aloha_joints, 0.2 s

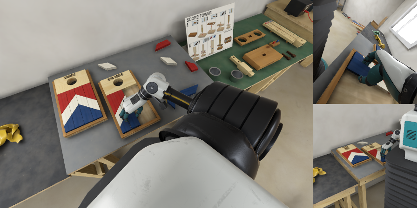R joints -15 33 124 72 -72 -54, 315 -185 41, 8 22 -97, 32 92 23, 40, tips 14 18 124, 23 73 126, 6 73 125, -10 43 56, -22 41 51. Torso joints 422. Base. Head -48 60. Camera 36 -54 667, 33 -37 -87, -74 -67 0
[-0.262, 0.577, 2.167, 1.263, -1.259, -0.944, 0.41, 0.014, 0.018, 0.124, 0.023, 0.073, 0.126, 0.006, 0.073, 0.125, -0.010, 0.043, 0.056, -0.022, 0.041, 0.051, 0.422, 0.000, 0.000, 0.000, -0.838, 1.048]

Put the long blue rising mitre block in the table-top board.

[-0.261, 0.574, 2.165, 1.259, -1.265, -0.945, 0.39, 0.014, 0.017, 0.124, 0.023, 0.074, 0.126, 0.006, 0.074, 0.125, -0.011, 0.043, 0.055, -0.021, 0.041, 0.052, 0.422, 0.000, 0.000, 0.000, -0.837, 1.048]
